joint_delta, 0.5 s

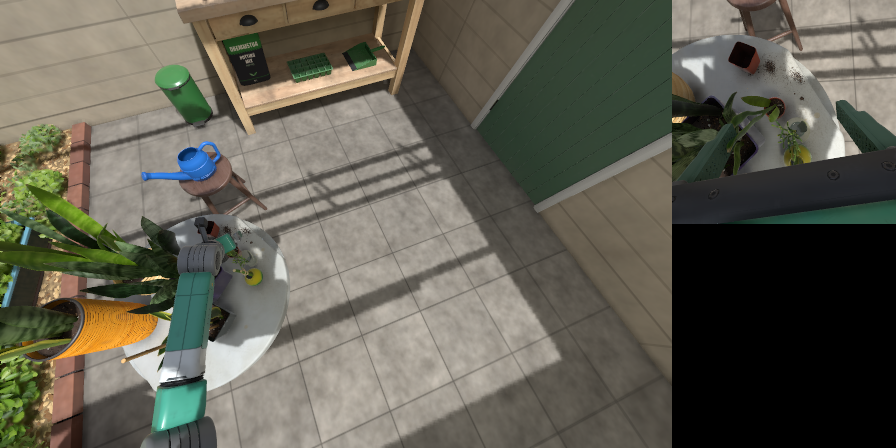R joints 84 -43 -90 85 -29 -59 151, 445 389 812, 43 29 -85, 56 -83 0, 110. Torso joints 314. Camera 256 3 1522, 36 2 -93, 5 -100 0

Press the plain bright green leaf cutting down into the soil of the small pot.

R512496495491497502497500
